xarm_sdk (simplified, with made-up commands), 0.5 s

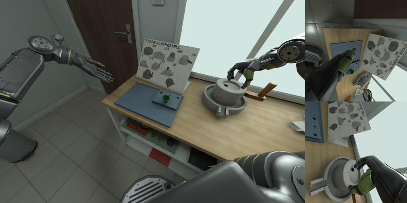R 336 -561 194, 0 -26 -96, 99 -10 3, 58, tips 15 10 125, 24 83 125, 6 83 125, -10 40 66, -21 39 60. L 621 -9 263, -9 -100 4, -26 6 96, 30, tips 56 -104 75, 27 -144 97, 4 -154 102, -18 -145 97, -40 -124 85. Base. Camera 97 -31 475, 66 -25 -71, -36 -93 0
right.set_servo_cartesian([336.0, -560.7, 193.5, 178.5, 15.3, 83.9])
right.set_gripper_position(511)
right.move_thumb(14.6, 10.4, 124.8)
right.move_index(24.0, 82.8, 125.2)
right.move_middle(5.9, 83.4, 125.3)
right.move_ring(-9.7, 40.2, 65.8)
right.move_little(-21.4, 39.3, 59.9)
left.set_servo_cartesian([620.8, -9.0, 262.6, 87.4, -15.4, -4.2])
left.set_gripper_position(264)
left.move_thumb(55.7, -103.8, 74.7)
left.move_index(26.6, -143.5, 97.0)
left.move_middle(4.1, -153.6, 102.1)
left.move_ring(-17.7, -145.2, 97.3)
left.move_little(-39.6, -123.7, 84.6)
base.move(0.0, 0.0, 0.0)

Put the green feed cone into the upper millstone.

right.set_servo_cartesian([386.4, -452.6, 167.1, 178.5, 15.0, 101.5])
right.move_thumb(14.7, 10.5, 124.8)
right.move_index(23.9, 82.4, 125.0)
right.move_middle(5.9, 83.4, 125.2)
right.move_ring(-9.8, 40.1, 65.8)
right.move_little(-20.7, 39.4, 59.1)
left.set_servo_cartesian([621.0, -8.9, 262.2, 87.4, -15.4, -4.2])
left.set_gripper_position(263)
left.move_thumb(55.8, -103.6, 74.3)
left.move_index(26.5, -142.9, 97.1)
left.move_middle(4.0, -153.7, 102.0)
left.move_ring(-17.6, -145.2, 97.3)
left.move_little(-39.8, -124.2, 84.2)
base.move(-0.1, 0.0, 0.0)
